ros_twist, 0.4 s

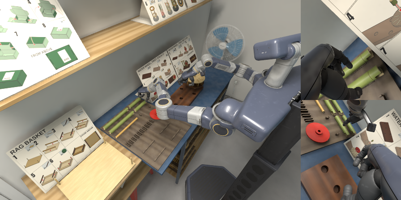R 532 -47 206, 0 0 -100, 71 70 0, 26, tips 16 19 107, 16 76 107, 7 43 74, -10 40 66, -21 39 59. L 727 205 88, 5 19 -98, -96 -25 -10, 28, tips 15 -17 125, 15 -77 126, 6 -44 74, -10 -40 66, -21 -39 59. Base. Camera -116 760 990, 59 -44 -67, -61 -79 -2

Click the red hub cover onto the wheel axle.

right_twist: {linear: {x: 0.000, y: 0.000, z: 0.000}, angular: {x: 0.00, y: 0.00, z: 0.00}}
right_gripper: {position: 0.026}
right_thumb: {thumb_x: 0.000, thumb_y: 0.000, thumb_z: 0.000}
right_index: {index_x: 0.000, index_y: 0.000, index_z: 0.000}
right_middle: {middle_x: 0.000, middle_y: 0.000, middle_z: 0.000}
right_ring: {ring_x: 0.000, ring_y: 0.000, ring_z: 0.000}
right_little: {little_x: 0.000, little_y: 0.000, little_z: 0.000}
left_twist: {linear: {x: 0.029, y: -0.003, z: -0.047}, angular: {x: 0.00, y: 0.00, z: 0.00}}
left_gripper: {position: 0.028}
left_thumb: {thumb_x: 0.000, thumb_y: 0.000, thumb_z: 0.000}
left_index: {index_x: 0.000, index_y: 0.000, index_z: 0.000}
left_middle: {middle_x: 0.000, middle_y: 0.000, middle_z: 0.000}
left_ring: {ring_x: 0.000, ring_y: 0.000, ring_z: 0.000}
left_little: {little_x: 0.000, little_y: 0.000, little_z: 0.000}
cmd_vel: {linear: {x: 0.000, y: 0.000}, angular: {z: 0.000}}
